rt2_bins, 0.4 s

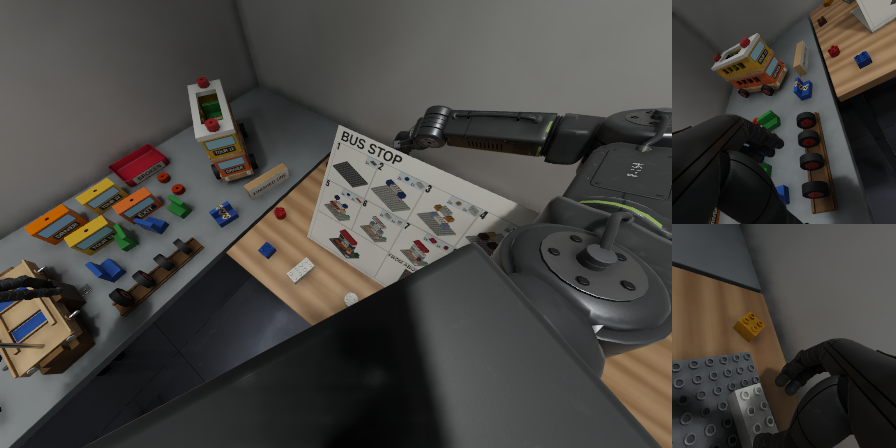R 499 -443 61, 0 0 -100, 94 -34 0, 44, tips 13 11 104, 20 68 105, 6 68 105, -8 34 56, -18 33 50. L 359 372 192, 0 0 -100, -76 64 0, 81, tips 13 10 103, 18 -89 104, 3 -90 105, -11 -90 102, -24 -88 86. Base. Camera 112 -30 558, 45 -23 -86, -45 -90 0

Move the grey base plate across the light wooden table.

0 128 128 127 129 129 72 116 128 128 128 128 128 128 128 128 128 128 128 128 128 128 128 128 128 128 128 128 128 0 128 128 128 128 128 128 128 128 128 128 128 128 128 128 128 128 128 128
